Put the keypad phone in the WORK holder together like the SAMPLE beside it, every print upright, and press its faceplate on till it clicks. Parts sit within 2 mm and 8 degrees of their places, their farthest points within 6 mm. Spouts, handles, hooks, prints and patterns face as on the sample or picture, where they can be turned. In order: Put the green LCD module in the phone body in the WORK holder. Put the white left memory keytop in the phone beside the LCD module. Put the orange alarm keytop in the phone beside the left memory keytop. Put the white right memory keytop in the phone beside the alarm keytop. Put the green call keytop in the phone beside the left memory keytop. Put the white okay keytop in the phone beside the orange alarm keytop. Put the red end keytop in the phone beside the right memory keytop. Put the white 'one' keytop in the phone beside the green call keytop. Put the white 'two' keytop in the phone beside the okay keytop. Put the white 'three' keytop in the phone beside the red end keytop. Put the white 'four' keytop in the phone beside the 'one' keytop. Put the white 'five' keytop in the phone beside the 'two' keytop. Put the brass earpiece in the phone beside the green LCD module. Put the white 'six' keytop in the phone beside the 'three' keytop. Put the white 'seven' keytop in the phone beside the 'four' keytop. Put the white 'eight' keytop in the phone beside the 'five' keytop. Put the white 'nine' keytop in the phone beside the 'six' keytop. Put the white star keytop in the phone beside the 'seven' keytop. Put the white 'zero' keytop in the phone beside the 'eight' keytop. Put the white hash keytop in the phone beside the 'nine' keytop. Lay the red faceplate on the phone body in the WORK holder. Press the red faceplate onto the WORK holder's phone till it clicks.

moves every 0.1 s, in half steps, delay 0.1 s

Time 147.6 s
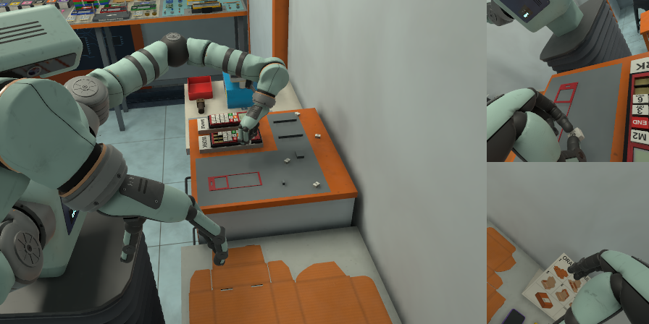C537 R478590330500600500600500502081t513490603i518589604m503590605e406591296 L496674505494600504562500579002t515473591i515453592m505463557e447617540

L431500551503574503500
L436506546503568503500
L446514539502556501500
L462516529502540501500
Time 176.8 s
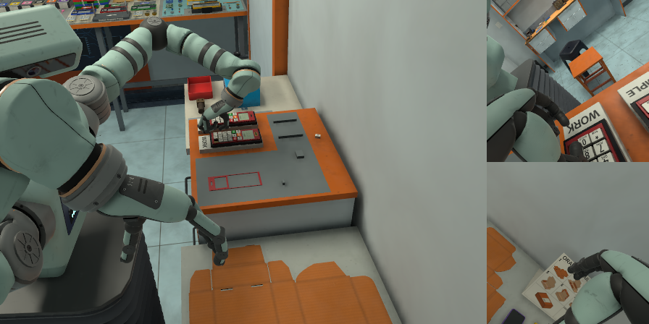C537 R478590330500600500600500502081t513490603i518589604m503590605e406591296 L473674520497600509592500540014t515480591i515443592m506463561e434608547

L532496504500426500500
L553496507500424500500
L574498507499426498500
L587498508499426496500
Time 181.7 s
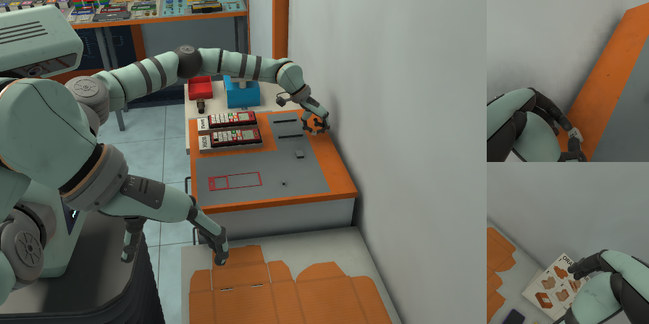C537 R478590330500600500600500502081t513490603i518589604m503590605e406591296 L547682526498600495405500531005t514475591i515451592m506463559e455624533

L388456484498548501500
L375468481497554503500
L371482480497558503500
L371492480497560503500
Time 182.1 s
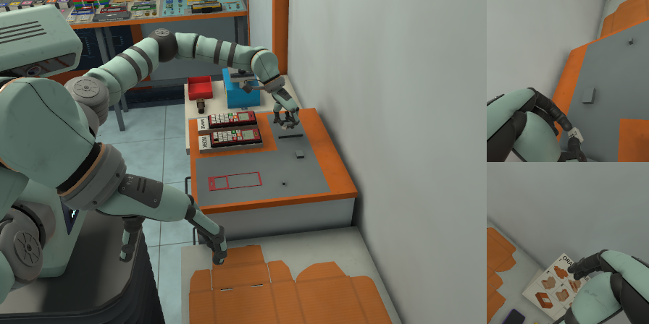C537 R478590330500600500600500502081t513490603i518589604m503590605e406591296 L522674523497600496422500563005t514475591i515451592m506463557e438617546

L369496481497558505500
L369498481497558505500
L375498481499558504500
L381500482499554504500
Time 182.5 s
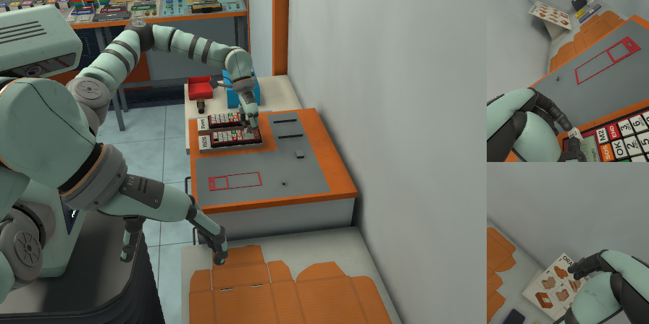C537 R478590330500600500600500502081t513490603i518589604m503590605e406591296 L494674519494600497456499590005t514475591i515451592m506463557e421612552

L401506485497544505500
L429514490497532503500
L459516494499520502500
L481512497
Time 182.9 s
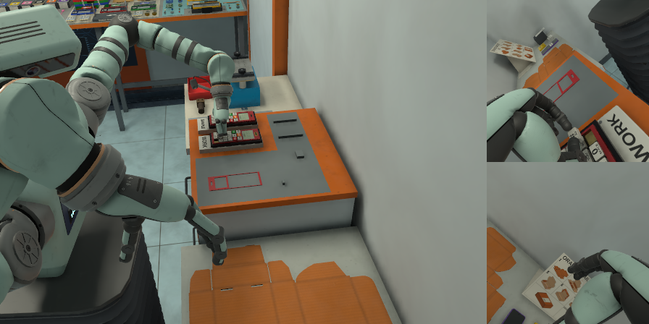C537 R478590330500600500600500502081t513490603i518589604m503590605e406591296 L476676516492600499484500599005t514475591i515451592m506463557e412608554

L493506498
hold
L498498501500502500500
hold
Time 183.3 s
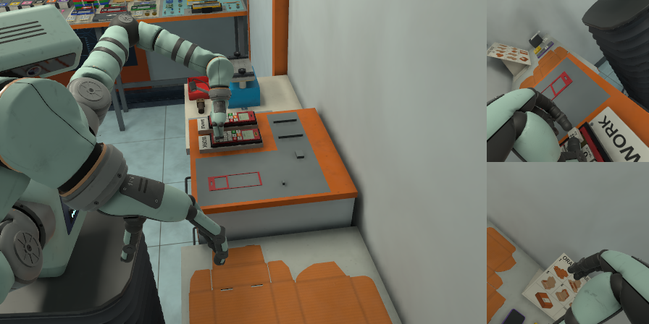C537 R478590330500600500600500502081t513490603i518589604m503590605e406591296 L474678516491600499486500599005t514475591i515451592m506463557e412608554

hold
L498498501500498500500
L498500501
L496502501500498500500
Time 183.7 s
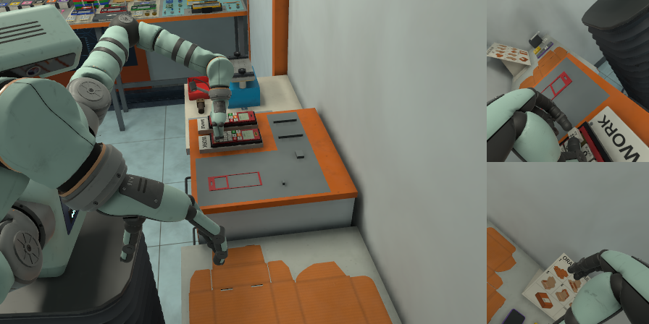C537 R478590330500600500600500502081t513490603i518589604m503590605e406591296 L474678516491600499486500599005t514475591i515451592m506463557e412608554

L496504501
L498504501
hold
L498502499
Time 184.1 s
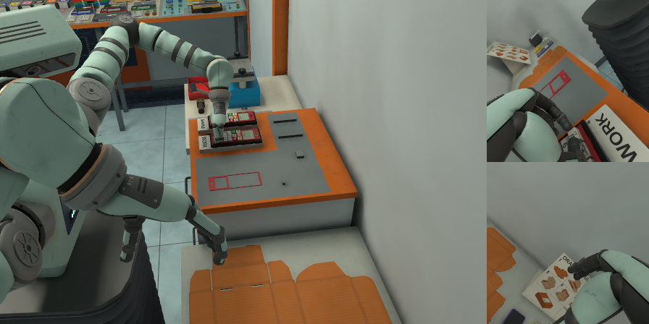C537 R478590330500600500600500502081t513490603i518589604m503590605e406591296 L474679516491600499485500599005t514475591i515451592m506463557e412609554

L498502499
hold
hold
L498496501t501498499
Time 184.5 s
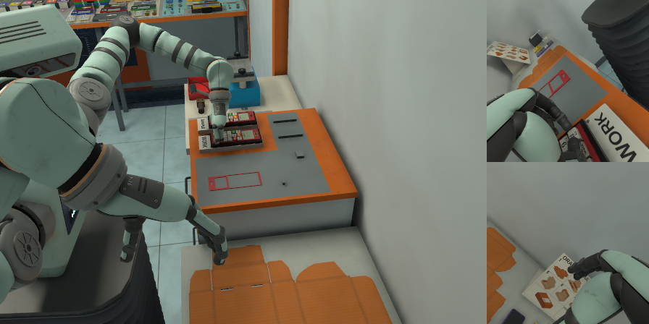C537 R478590330500600500600500502081t513490603i518589604m503590605e406591296 L474680516491600499485500599005t514475591i515451592m506463557e412609554

Lt500499500i500501500
L498494501t500501500i500499500
L498492499t500502500i500498500
L498490494t500503500i500497500
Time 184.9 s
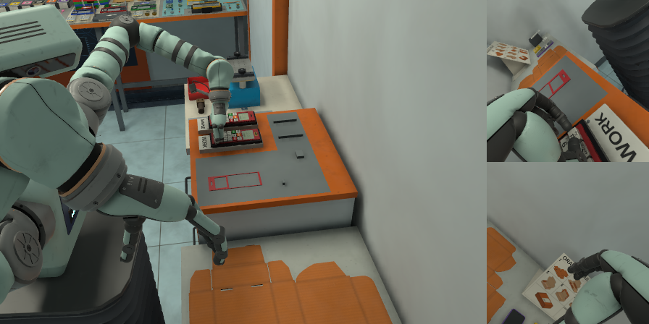C537 R478590330500600500600500502081t513490603i518589604m503590605e406591296 L474679516491600499485500599006t515475591i515451592m506463557e412609554

L501486487t499507501i499492500m500500502
L505478465t498511500i498487500m500500503
L510472444499500498500t497513501i498485499m500500504
L516480419501502496500t498507499e533502493
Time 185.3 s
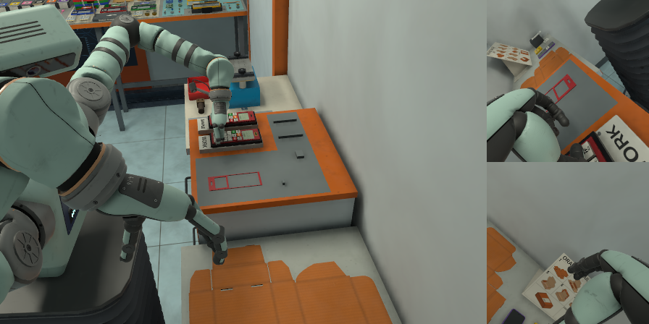C537 R478590330500600500600500502081t513490603i518589604m503590605e406591296 L475676510491600499485500599019t513484591i514440592m506463559e413608554

L519494400
L521508393499502496500t501500499m500500501
L520522395
L514528412499500496500
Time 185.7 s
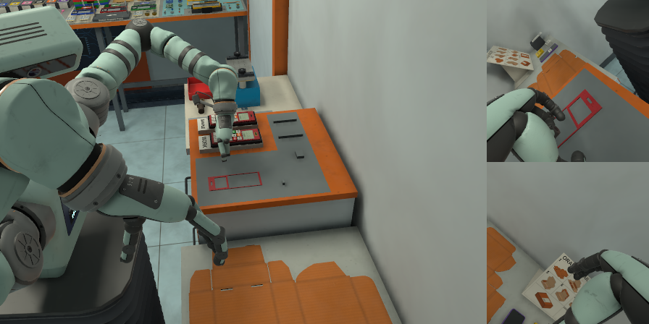C537 R478590330500600500600500502081t513490603i518589604m503590605e406591296 L480676489493600500487499599028t512489591i513432591m506463562e423611552

L511526431
L506518459
L501510481
hold
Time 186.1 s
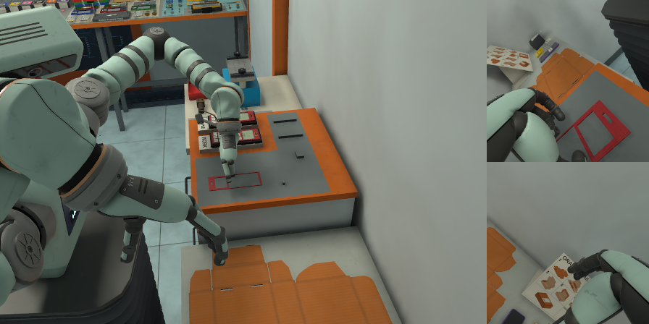C537 R478590330500600500600500502081t513490603i518589604m503590605e406591296 L483682476494600500486500599028t513489591i513432591m506463562e434616548

hold
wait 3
L500498500
hold
hold
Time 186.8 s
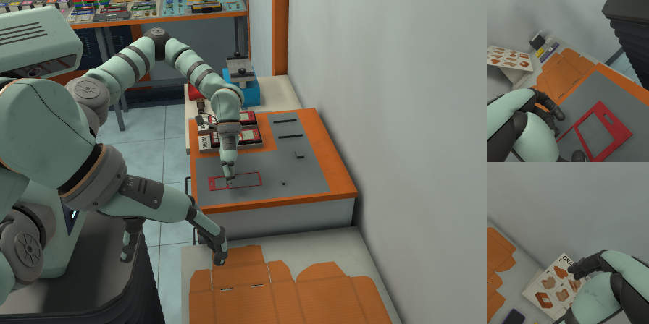C537 R478590330500600500600500502081t513490603i518589604m503590605e406591296 L483682476495600499486500599028t513489591i513432591m506463562e435617548

L498498501
hold
Lt500503501i500497501
L497504503t500506504i500494504
L497510503500502500500i500495504
L497514503i500497503
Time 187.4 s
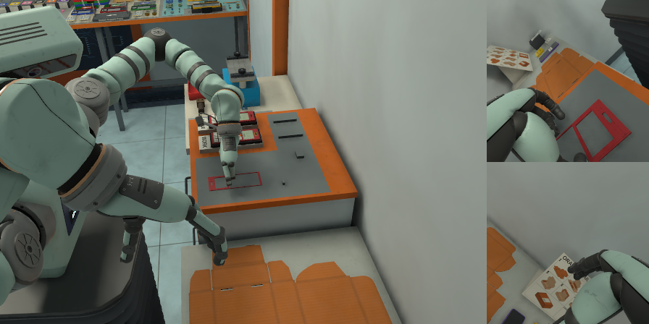C537 R478590330500600500600500502081t513490603i518589604m503590605e406591296 L483683476495600499487500599034t513492593i513428594m506463562e435617548

L496514501
L496510501
L498506501
L498504501
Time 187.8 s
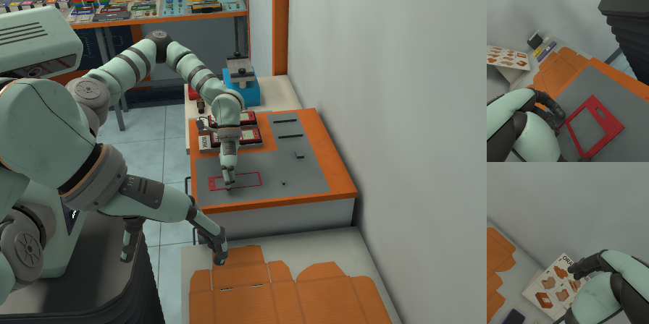C537 R478590330500600500600500502081t513490603i518589604m503590605e406591296 L483686476494600499487500599037t513495595i513427596m506463562e435618548

hold
L498504501
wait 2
Lt500494496i500505496
hold
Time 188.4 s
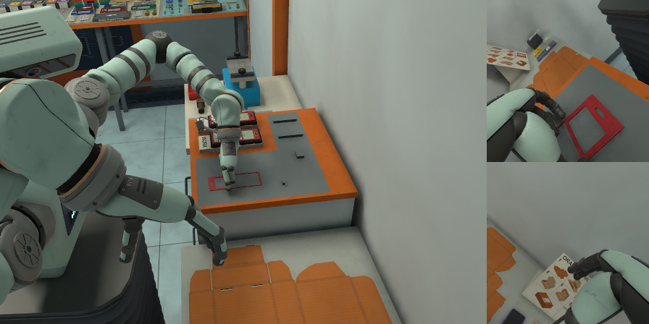C537 R478590330500600500600500502081t513490603i518589604m503590605e406591296 L483687476495600499487500599037t513495594i513427595m506463562e435619548

Li500505497
Lt499499499i500502500
Lt499497500i500505501m500500499
Lt500496500i501506500m500500497
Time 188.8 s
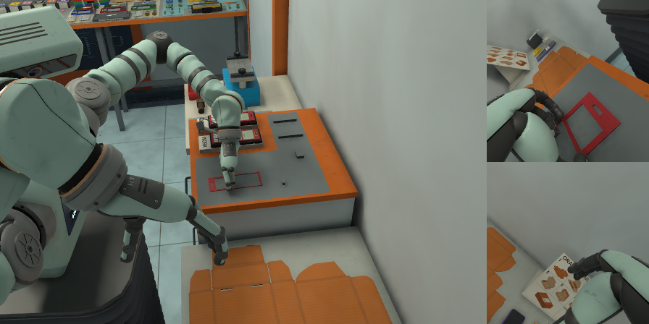C537 R478590330500600500600500502081t513490603i518589604m503590605e406591296 L483687476495600499487500599033t513491591i512428592m506463562e436619548

hold
Lm500500497
L499496502500502500500m500500497
L499494504500506500500
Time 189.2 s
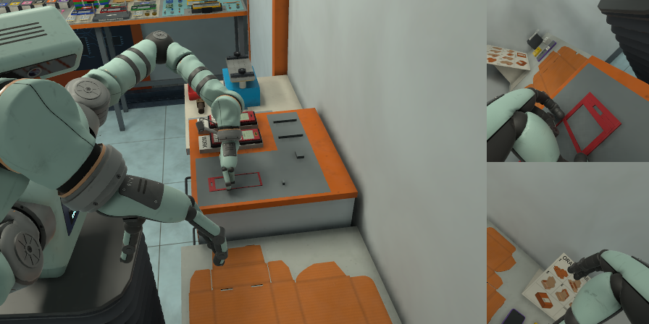C537 R478590330500600500600500502081t513490603i518589604m503590605e406591296 L483687476495600499487500599033t513492592i513429593m506463559e435619548

L501486510502518499500
L501474518502536499500t499495499m500500498
L505462528500554500500
L507456533498568501500
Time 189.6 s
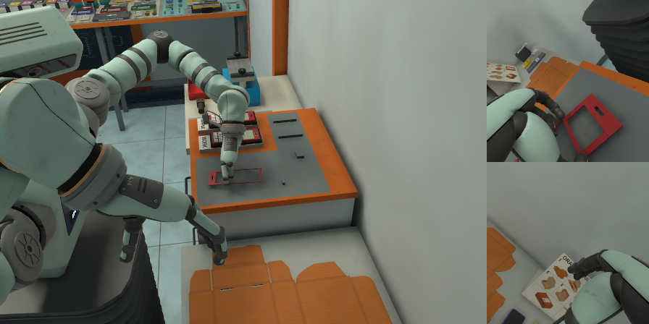C537 R478590330500600500600500502081t513490603i518589604m503590605e406591296 L483683479495600501508499600033t513491592i513428593m506463556e436618547

L508456537500576500500t500496499m500499498
L506462540500578500500
L506472540501578502500e545480465
L506482540502578501500
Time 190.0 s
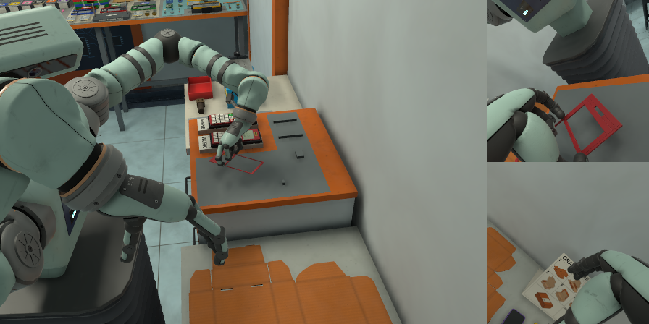C537 R478590330500600500600500502081t513490603i518589604m503590605e406591296 L485675488496600502560501580033t513491592i513428593m506462554e443616543

L506490540502578499500
L506496540502578499500
L509498541502580499500
L509498541502580499500
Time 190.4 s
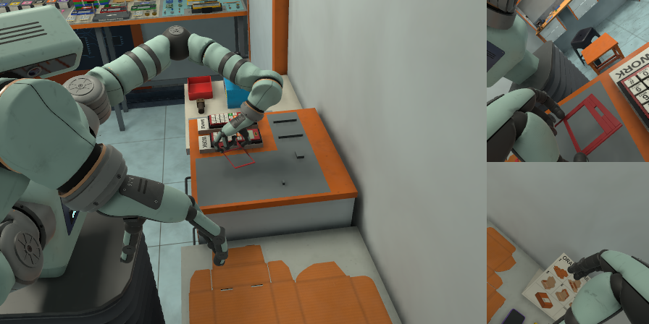C537 R478590330500600500600500502081t513490603i518589604m503590605e406591296 L487674497498600504595500533033t513491592i513428593m506462554e451612536

L507498542504578499500
L505498542504578499500
L505496542502580499500
L507496542502580499500
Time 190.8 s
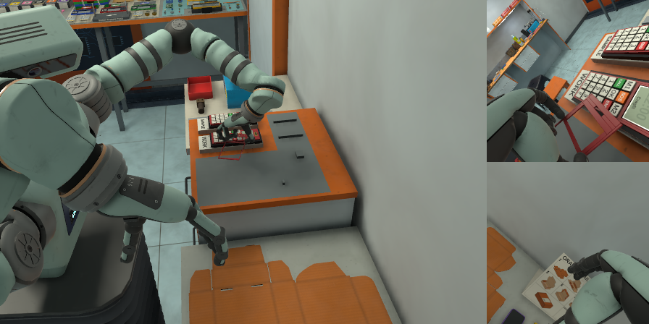C537 R478590330500600500600500502081t513490603i518589604m503590605e406591296 L489674505501600504597500474033t513491592i513428593m506462554e454605531

L507498542502580499500
L507498544502580499500
L507498544501578498500
L507500542501578498500
